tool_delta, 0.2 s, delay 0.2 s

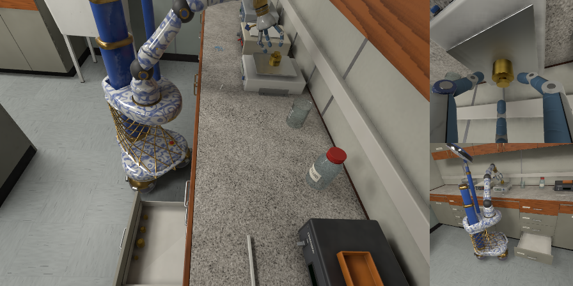R 318 498 1079, 46 86 -21, 75 -26 61, 66, tips 0 -43 146, 34 21 147, -35 20 147. Camera 1402, 6 75 66, 100 -8 0

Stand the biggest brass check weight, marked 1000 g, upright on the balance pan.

R497458436500500500519t500493500i510505500m492505499
